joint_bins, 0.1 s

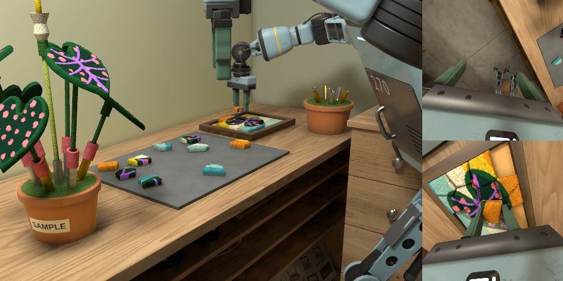R joints 84 89 -74 77 -87 74 -50, 381 -676 82, 1 0 -100, 61 -79 0, 42. L joints 129 48 -75 90 100 -115 45, 512 305 373, 0 -1 -100, 0 -100 1, 110. Torso joints 411. Base. Camera 553 1019 470, -3 -96 -29, -100 4 -2

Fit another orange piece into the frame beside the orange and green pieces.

134 121 121 107 131 127 93 92 127 128 128 128 128 129 128 255 129 128 128 128
